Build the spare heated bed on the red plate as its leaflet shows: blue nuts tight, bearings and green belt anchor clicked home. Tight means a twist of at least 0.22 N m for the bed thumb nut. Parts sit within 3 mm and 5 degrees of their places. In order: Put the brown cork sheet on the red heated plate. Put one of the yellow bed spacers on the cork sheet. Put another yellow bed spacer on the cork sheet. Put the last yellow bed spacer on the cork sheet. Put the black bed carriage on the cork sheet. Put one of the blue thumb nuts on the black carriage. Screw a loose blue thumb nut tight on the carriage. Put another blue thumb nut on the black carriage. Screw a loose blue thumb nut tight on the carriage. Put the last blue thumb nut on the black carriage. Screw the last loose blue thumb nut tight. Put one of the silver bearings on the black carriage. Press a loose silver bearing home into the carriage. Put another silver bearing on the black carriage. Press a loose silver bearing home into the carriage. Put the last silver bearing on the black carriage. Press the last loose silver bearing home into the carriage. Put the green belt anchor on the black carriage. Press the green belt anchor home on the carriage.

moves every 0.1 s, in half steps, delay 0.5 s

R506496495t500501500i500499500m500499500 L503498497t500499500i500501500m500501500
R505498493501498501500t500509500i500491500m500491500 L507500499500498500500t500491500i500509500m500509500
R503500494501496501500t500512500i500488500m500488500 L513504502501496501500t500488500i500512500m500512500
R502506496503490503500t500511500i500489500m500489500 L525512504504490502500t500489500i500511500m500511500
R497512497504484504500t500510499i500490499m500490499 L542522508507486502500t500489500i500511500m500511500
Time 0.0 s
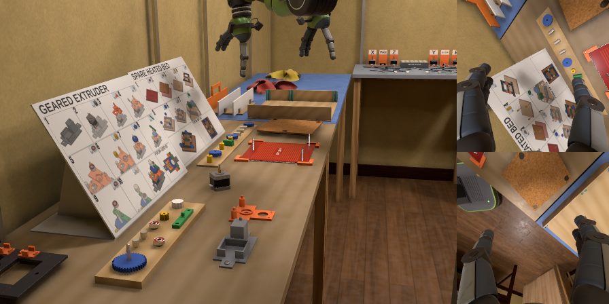C516 R577546701500600500448501585126t500425646i512574647m488574647e620452658 L503546671475588541546548425126t500575645i512426647m488426647e554498587

R494522497507476507500t500505501i500497501m500497501 L565534509511476501500t500494501i500504501m500504501
R492530497508470509500t500522501i500484501m500484501 L587546510514468501500t500478501i500517501m500517501
R492538494511462509500t500503500i500498500m500498500e506580471 L605554505516462499500t500498500i500500499m500500499
R492542491511458509500t500519499i500485500m500485500e510596464 L615556499517458498500t500484499i500513500m500513500
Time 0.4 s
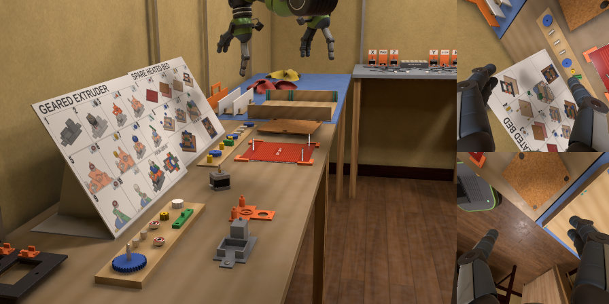C516 R577546702500600500447500585112t500435646i512564647m488564647e620452658 L503546671475588541547548426112t500566646i512436647m488436647e554498587

R494546484510456508500t500492499i500504499m500504499e512592460 L622558489517454495500t500508499i500496499m500496499
R495550480510454508500t500493499e512580460 L631560478516452491500
R496552474510452508500e512574460 L640560468516448485500t500510499i500494499m500494499
R499556469508450506500 L644560456515446481500t500504499
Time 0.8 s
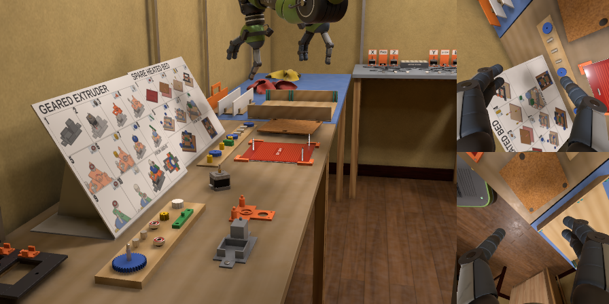C516 R575550702496600503437495577086t500450647i512552648m488552648e620456656 L513552673469585542555552435085t500550647i512448648m488448648e559502585

R503556462508448506500 L647558445512446478500
R506556456506448503500 L648558434510444475500
R512554451506448500500 L648554423507444472500
R516552446504448499500 L649552411504444469500
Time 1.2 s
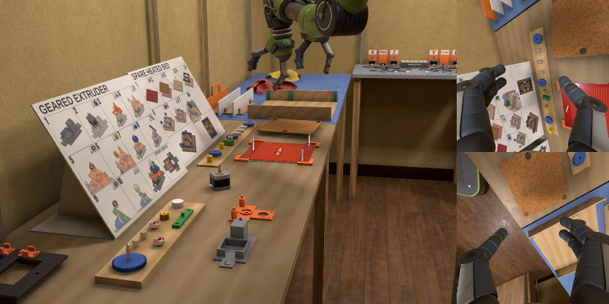C516 R573558701491599506421489560089t500447646i512553647m488553647e622471650 L532561672460583540570555455089t500554646i512447647m488447647e570510577

R520550442504448496500 L649548403502444466500
R526548439503448494500 L648544396499446463500
R532544436502448493500 L647538389494446460500
R539540433500448492500 L645532380491446457500
